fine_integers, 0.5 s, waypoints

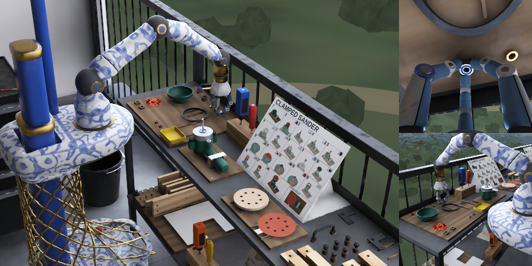R 632 -6 26, -1 0 -100, 73 68 -1, 17, tips 0 -15 146, 15 9 146, -15 8 146. Base. Camera -596 -2048 1298, 42 76 -50, 88 -48 0
63199,-646,2635,-12450,-28784,88,1664,0,-1507,14628,1475,867,14613,-1464,822,14589,0,0,0

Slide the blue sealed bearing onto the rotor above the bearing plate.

52427,-12574,12341,-12448,-28788,85,191,0,-1050,14422,854,510,14307,-876,505,14301,-11,20,1
